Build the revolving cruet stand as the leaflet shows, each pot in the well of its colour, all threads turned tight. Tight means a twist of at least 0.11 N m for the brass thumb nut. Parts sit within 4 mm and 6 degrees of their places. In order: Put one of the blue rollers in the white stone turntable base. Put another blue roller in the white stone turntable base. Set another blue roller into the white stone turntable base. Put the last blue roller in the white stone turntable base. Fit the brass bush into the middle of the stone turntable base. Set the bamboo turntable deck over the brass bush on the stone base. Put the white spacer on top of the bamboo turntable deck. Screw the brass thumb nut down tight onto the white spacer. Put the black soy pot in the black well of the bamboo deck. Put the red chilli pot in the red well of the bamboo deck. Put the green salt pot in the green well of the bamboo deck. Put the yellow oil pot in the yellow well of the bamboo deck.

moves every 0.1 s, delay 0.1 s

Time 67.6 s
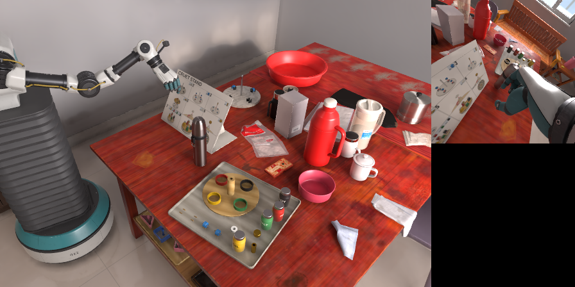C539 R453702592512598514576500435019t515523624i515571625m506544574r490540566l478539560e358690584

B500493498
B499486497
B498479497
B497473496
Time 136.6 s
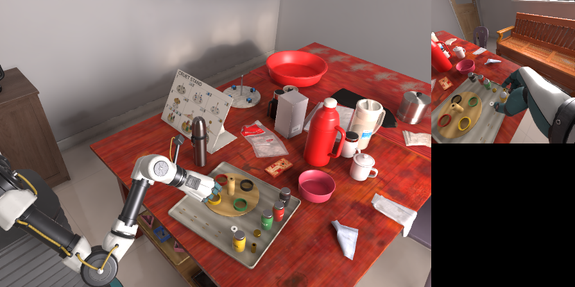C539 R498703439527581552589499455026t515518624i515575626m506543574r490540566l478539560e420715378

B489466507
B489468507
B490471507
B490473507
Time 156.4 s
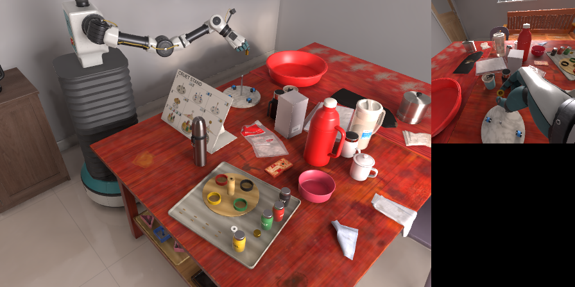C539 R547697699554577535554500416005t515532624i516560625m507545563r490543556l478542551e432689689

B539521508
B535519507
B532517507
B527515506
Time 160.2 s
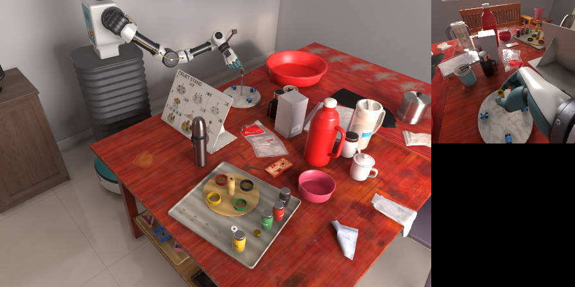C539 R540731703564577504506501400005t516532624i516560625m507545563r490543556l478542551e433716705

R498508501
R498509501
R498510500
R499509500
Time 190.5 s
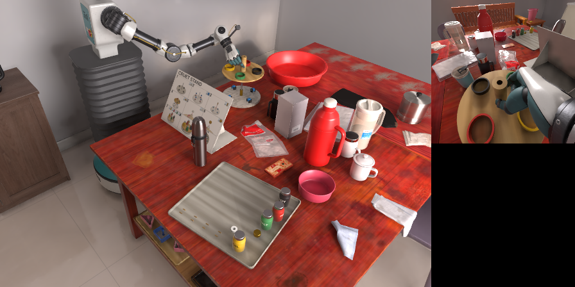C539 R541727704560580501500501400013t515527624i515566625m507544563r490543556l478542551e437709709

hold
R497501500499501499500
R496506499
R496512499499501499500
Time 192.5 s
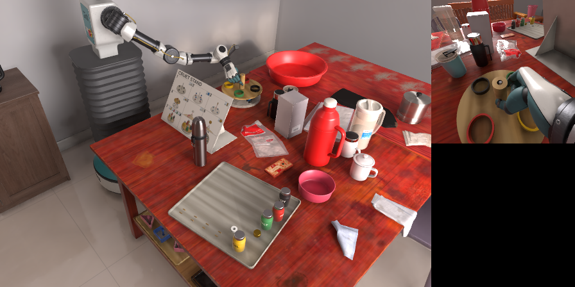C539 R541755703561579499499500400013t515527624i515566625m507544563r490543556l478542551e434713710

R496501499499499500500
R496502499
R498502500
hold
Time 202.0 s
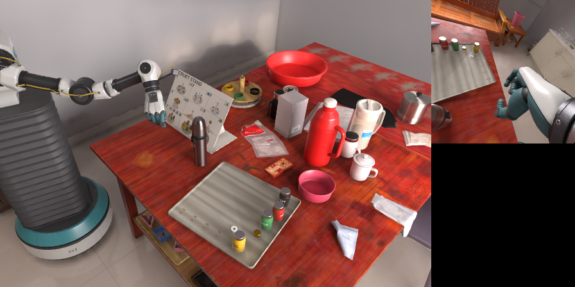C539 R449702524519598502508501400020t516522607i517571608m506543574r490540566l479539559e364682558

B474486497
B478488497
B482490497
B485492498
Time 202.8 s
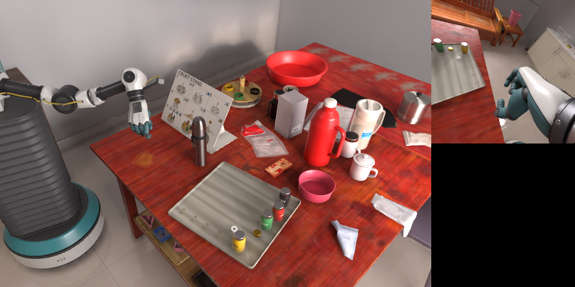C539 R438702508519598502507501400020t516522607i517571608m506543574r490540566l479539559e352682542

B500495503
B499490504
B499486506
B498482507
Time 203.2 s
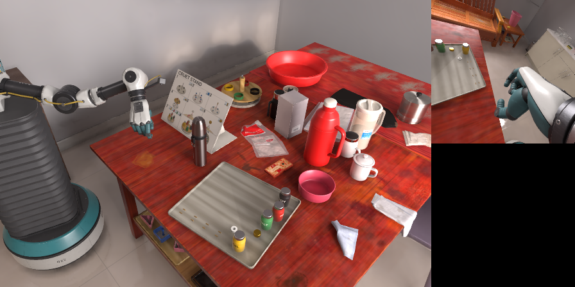C539 R440702508519598502507500400020t516522607i517571608m506543574r490540566l479539559e353682540

B498478509
B497474511
B497471513
B497467515
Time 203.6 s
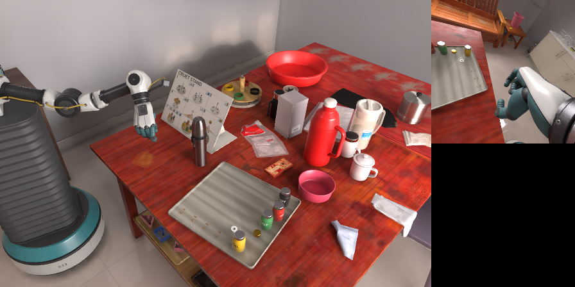C539 R445702504519598502510500401020t516522607i517571608m506543574r490540566l479539559e357682534

B497464516
B497460517
B497457518
B497455519
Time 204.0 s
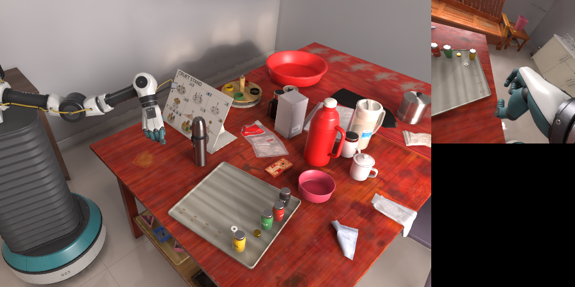C539 R454702499518598503515501401020t516522607i517571608m506543574r490540566l479539559e364682525

B496452521
B496450522
B496449522
B496447523
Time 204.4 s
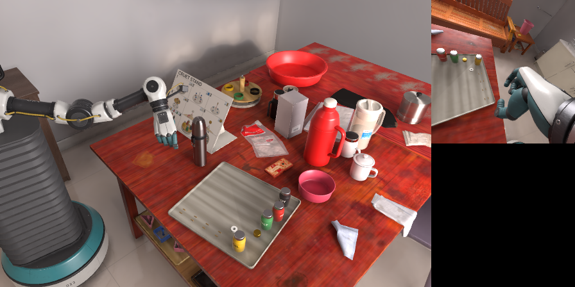C539 R466702493518598504521500402020t516522607i517571608m506543574r490540566l479539559e374682514

B496446523
B496445524
B496444524
B495444524
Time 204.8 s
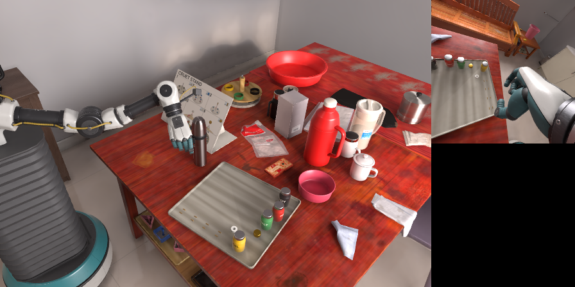C539 R480702487518598506527501404020t516522607i517571608m506543574r490540566l479539559e387682502

B495444524
B496444524
B496445524
B496446523
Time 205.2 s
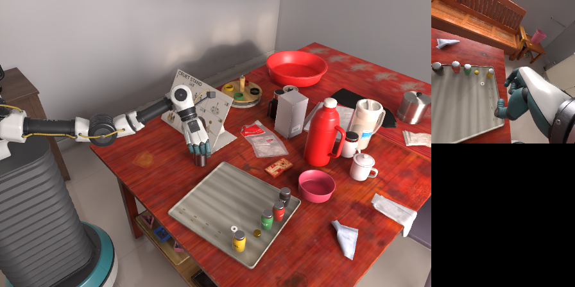C539 R494702481517598507534501406020t516522607i517571608m506543574r490540566l479539559e400683490

B496447523
B496449522
B496451521
B496454520
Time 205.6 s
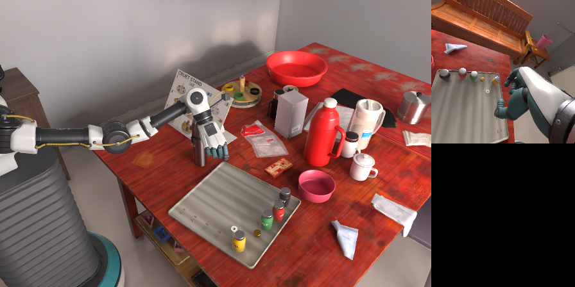C539 R509702478517598508540501408020t516522607i517571608m506543574r490540566l479539559e414683480

B497457519
B497458518
B497462516
B497465515
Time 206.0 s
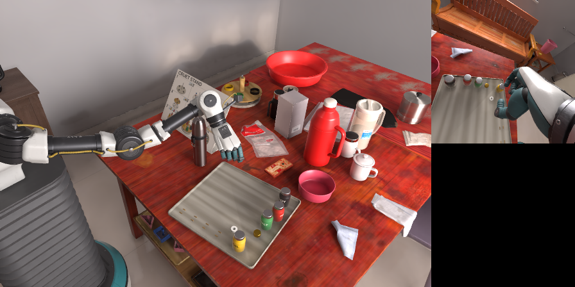C539 R520702475516598509545500411020t516522607i517571608m506543574r490540566l479539559e426683473

B497468514
B497472512
B498476510
B498480509
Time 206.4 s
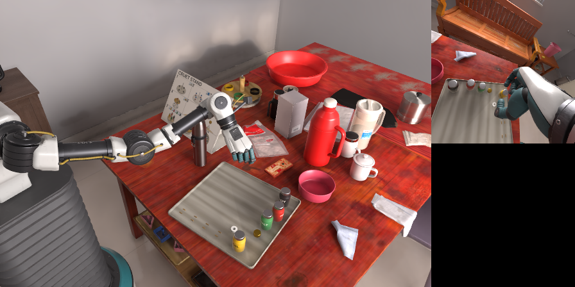C539 R529702473516598510548501412020t516522607i517571608m506543574r490540566l479539559e435683467

B499484507
B499488505
B499492503
hold
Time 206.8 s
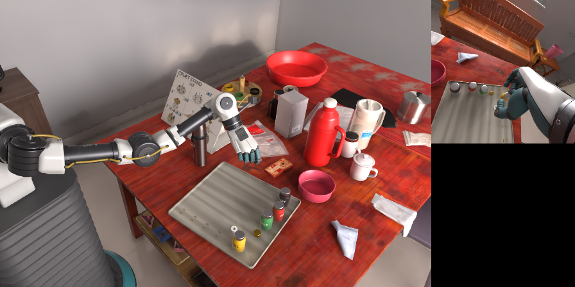C539 R533702473516598510550501413020t516522607i517571608m506543574r490540566l479539559e440683464

hold
hold
hold
hold
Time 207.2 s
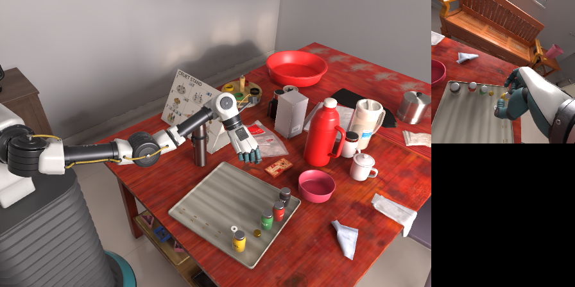C539 R533702473516598510550500413020t516522607i517571608m506543574r490540566l479539559e440683464

hold
hold
hold
hold
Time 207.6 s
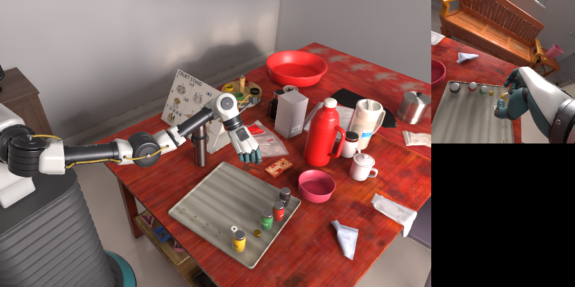C539 R533702472516598510550501413020t516522607i517571608m506543574r490540566l479539559e441683464

hold
R496511496499498501500
R493526492499496502500
R490543487498495503500
R489550485498494503500
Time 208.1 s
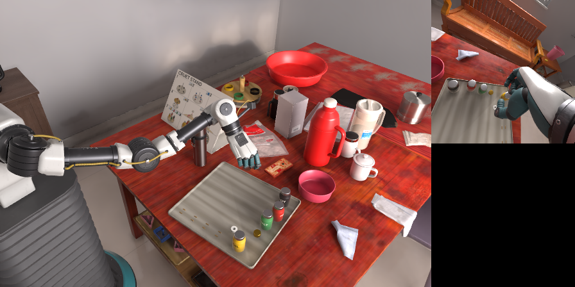C539 R532709471514599509553501415020t516522607i517571608m506543574r490540566l479539559e440687462

R488555484497493503500
R487554484497492503500
R487554484497492504500
R487556484497492504500
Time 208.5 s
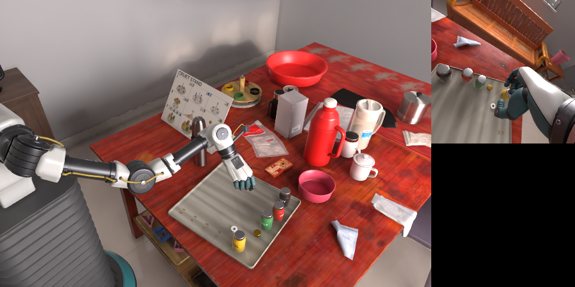C539 R527731465509599506561500421020t516522607i517571608m506543574r490540566l479539559e436703452

R488555485498493503500
R488555485497493503500
R488554485497493503500
R489551486497493503500
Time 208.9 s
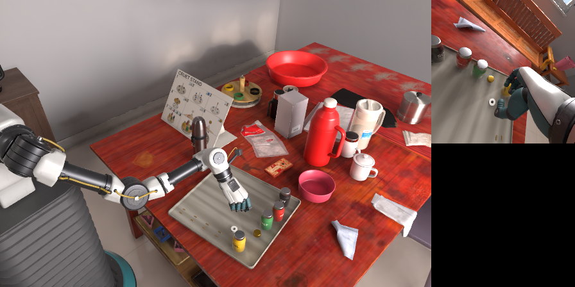C539 R523754458503600503569500427020t516522607i517571608m506543574r490540566l479539559e430713443

R491540488498494502500
R493526492499496501500
R495513496499498501500
hold
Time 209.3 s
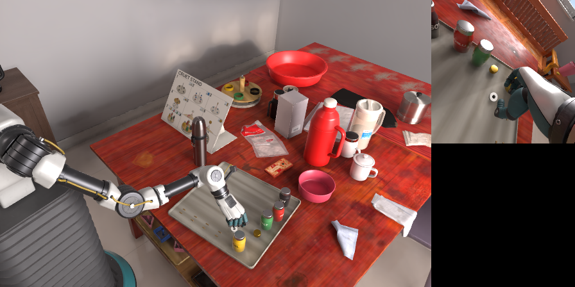C539 R520769454500600501574500432020t516522607i517571608m506543574r490540566l479539559e426719439

hold
hold
R499507500
R499517500
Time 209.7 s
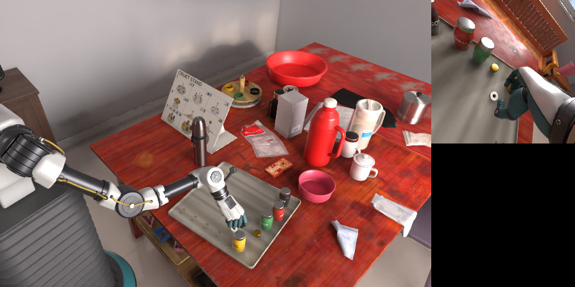C539 R520770454500600500574500432020t516522607i517571608m506543574r490540566l479539559e426719439

R499523501
R499520500500500499500
R499517500
R498514500
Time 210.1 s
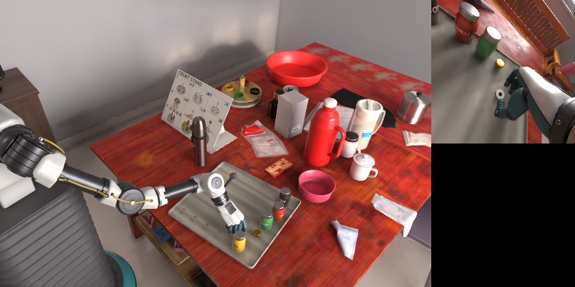C539 R520779454500600500574500432020t516522607i517571608m506543574r490540566l479539559e426718442

R499508500
hold
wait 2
Rt501505500i501495500
hold
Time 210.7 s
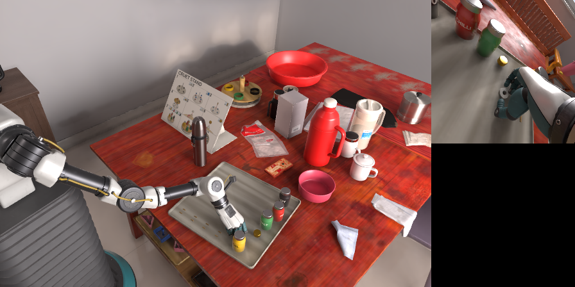C539 R520782454500600500574500432020t516523607i517571608m506543574r490540566l479539559e426718444

Ri501495500
Ri500495500
Rt500502500i500495500
Rt500498499i500499499
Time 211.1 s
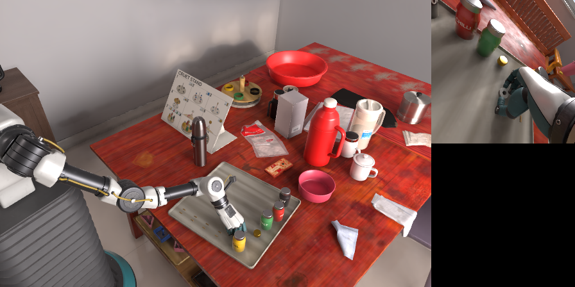C539 R520782454500600500574500432012t517527607i517565608m506543574r490540566l479539559e426718444

Rt500501498i501498498m500500498r500500498l500500499
Rt500503498i501497498m500500497r500500497l500500497
Rt500505499i500496499m500500497l501500497
R498496500m500500497r500500497
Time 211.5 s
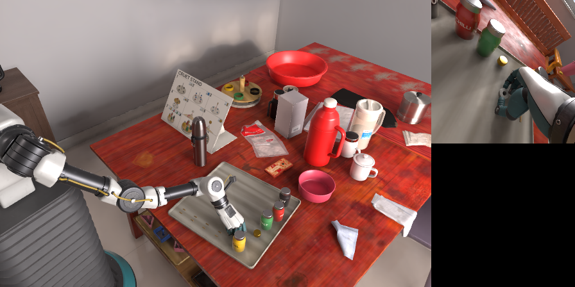C539 R520782454500600500574500432012t517527606i518564607m506543572r490540564l479539558e426718444

R498488500t500504499i500495499m500500497r500500497l501501498
R498478500m500500497l500500498
R499465502t500502499i500496499m500500497r500500497l500500498
R499456506m500500497l500500498
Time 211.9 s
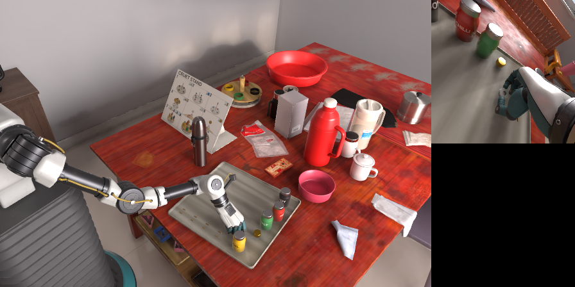C539 R520779454500600500574500432011t517528607i518564608m506543569r490540561l479540555e426719442

R499449515500498500500m500501498r499501498l500501499
R500448522500497500500t501503498i501495498l500501499
R500447527500496500500m500501499l500501499
R500447528500496500500t500503498r500501499
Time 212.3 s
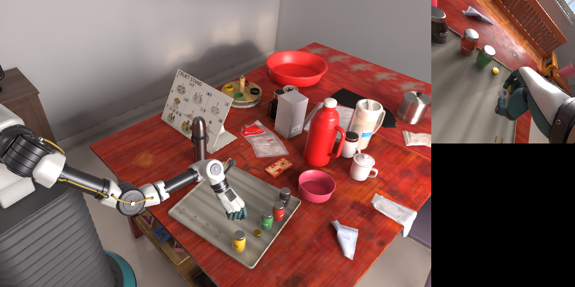C539 R520761459501600500575500434011t517528607i518564608m506544566r490541559l479541553e427718442

R500447529500496500500m500500499
R499448529500496500500t499502499i500496499
R499448528500496500500m500500501
R499449528500496500500r500500501l500500501
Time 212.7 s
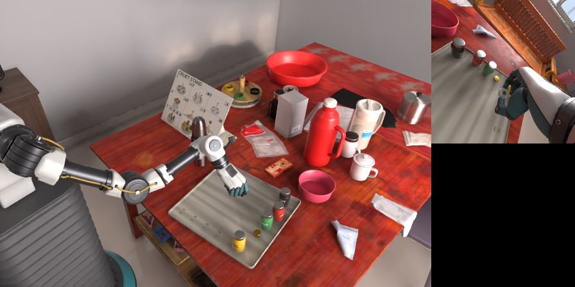C539 R521741471501600500578500438011t518528607i518564608m506545565r490542558l478541553e430712450

R500449528500496500500t500502498i501496498
R500449528500496500500
R500450527500496500500
R499455524500496500500
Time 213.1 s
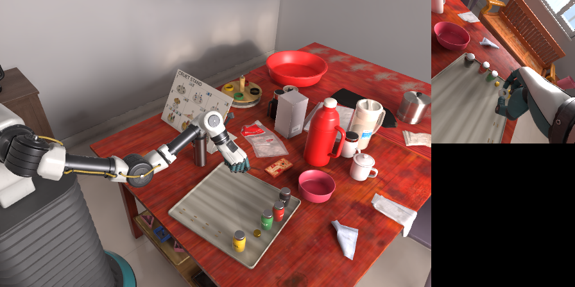C539 R521721482500600500582500442011t517528607i518564608m506545566r490541559l478541553e433702461

R499464519500497500500
R499473513500498500500
R499486507
hold
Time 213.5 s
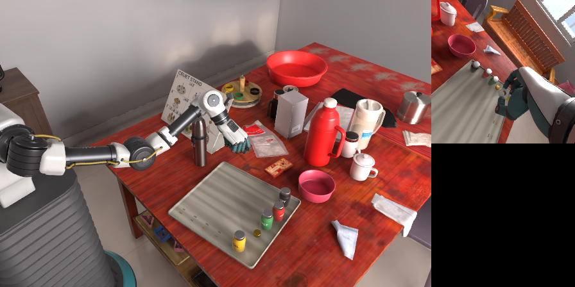C539 R521707490500600500584500446011t517528607i518564608m506545566r490541559l478541554e434691469

R498498500
hold
hold
B500502499
B501507498
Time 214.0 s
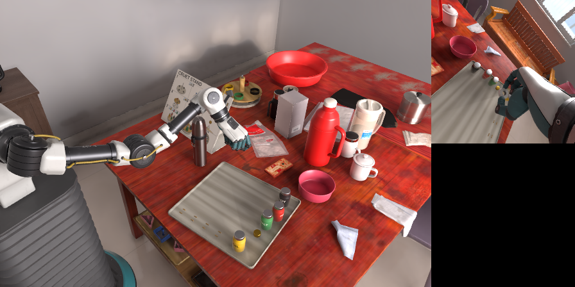C539 R521706491500600500584500446011t517528607i518564608m506545566r490541559l478541554e434690470

B502514495
B503522492
B504530490
B505537487
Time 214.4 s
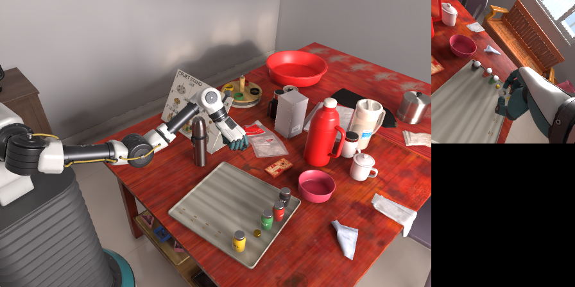C539 R518706492500600500583500445011t517528607i518564608m506545566r490541559l478541554e429690474

B506543485
B506549483
B507556481
B508561478
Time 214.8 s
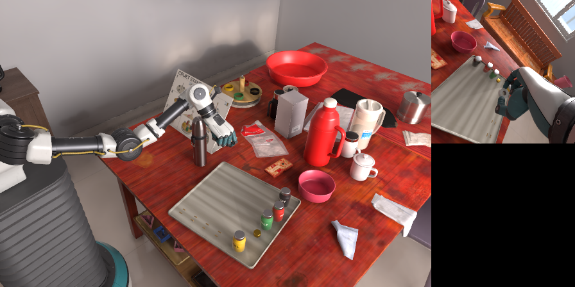C539 R508706497500600500581500442011t517528607i518564608m506545566r490541559l478541554e420690481

B510565477
B510568476
B510571475
B510574474
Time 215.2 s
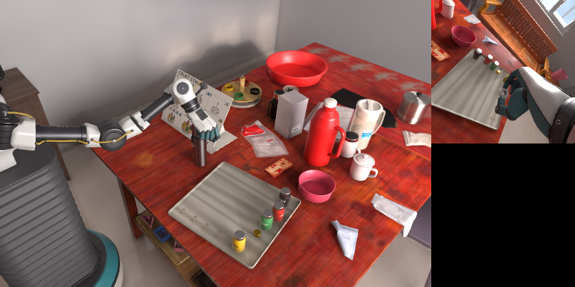C539 R492706505500600500577500437011t517528607i518564608m506545566r490541559l478541554e403690495

B511576473
B511575474
B511574474
B510573474
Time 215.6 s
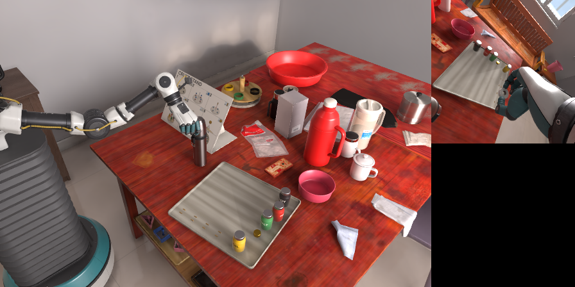C539 R474706515500600500572500431011t517528607i518564608m506545566r490541559l478541554e385690512

B510572474
B510570476
B509565477
B508561479
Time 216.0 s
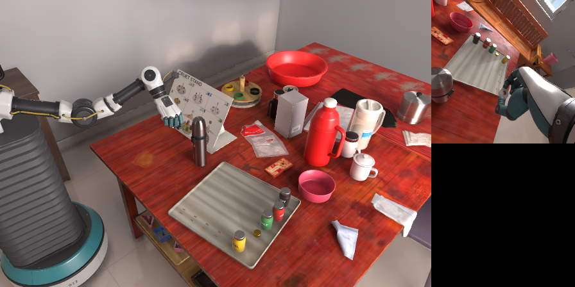C539 R458706526500600500567500426011t517528607i518564608m506545566r490541559l478541554e369690530

B508556480
B507549483
B506544484
B505538487
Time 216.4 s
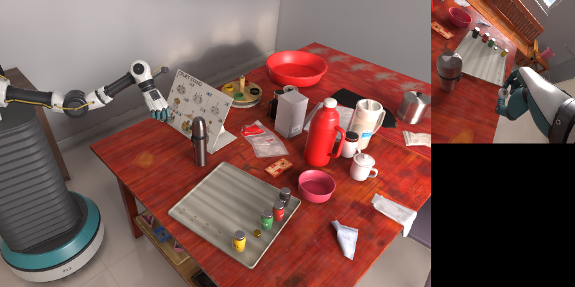C539 R446706537500600500563500422011t517528607i518564608m506545566r490541559l478541554e357690544

B504530489
B503522492
B502516494
hold
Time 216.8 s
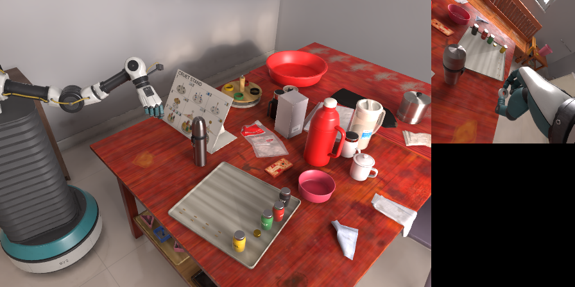C539 R439706542500600500560500420011t517528607i518564608m506545566r490541559l478541554e351690553

hold
hold
hold
hold
